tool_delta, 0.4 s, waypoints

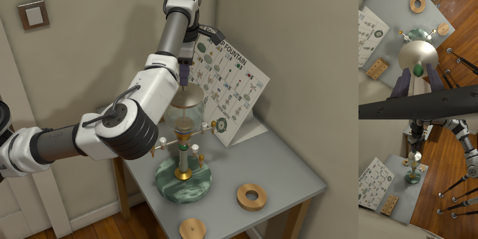R 12 623 852, 0 100 0, -11 0 -99, 35. Base. Camera 1063, 0 67 74, 100 0 0

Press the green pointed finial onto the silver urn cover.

R472523460501500500525 B500500500
